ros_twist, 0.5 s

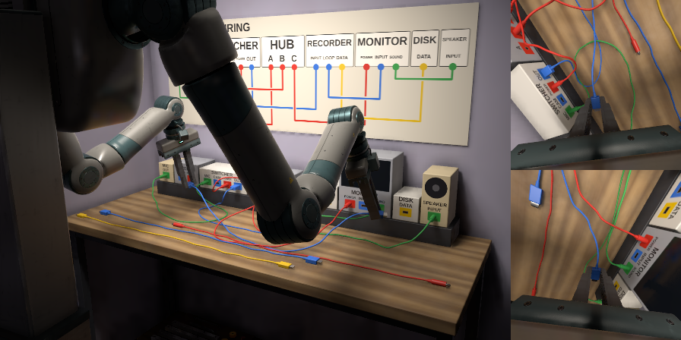R 590 -458 100, 29 -23 -93, 95 16 26, 20. L 655 161 99, 27 -2 -96, -85 46 -25, 20. Base. Camera -599 -724 515, 86 44 -24, 45 -89 -3

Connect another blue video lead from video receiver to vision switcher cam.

right_twist: {linear: {x: 0.043, y: 0.227, z: 0.039}, angular: {x: -0.03, y: 0.07, z: 0.47}}
right_gripper: {position: 0.000}
left_twist: {linear: {x: 0.046, y: 0.042, z: 0.018}, angular: {x: 0.04, y: 0.07, z: -0.43}}
left_gripper: {position: 0.000}
cmd_vel: {linear: {x: 0.000, y: 0.000}, angular: {z: 0.000}}
